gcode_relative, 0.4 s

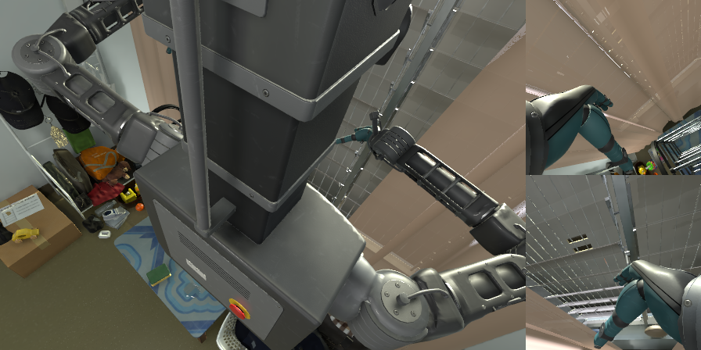R 536 14 1210, 6 74 -67, 97 -21 -14, 96, tips 15 -12 123, 21 106 124, 4 106 125, -11 104 122. L 402 607 1312, -14 17 -98, -99 6 15, 96, tips 15 12 123, 21 -106 124, 4 -106 125, -13 -107 122. Base. Camera -206 -127 1794, 56 32 -77, 61 -79 11

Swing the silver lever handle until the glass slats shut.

T1 G91 G1 X24.3 Y6.5 Z-31.6 A0.6 B-5.9 C-6.6 S96.0
T1 M100 (ring) -1.6 2.7 -1.2
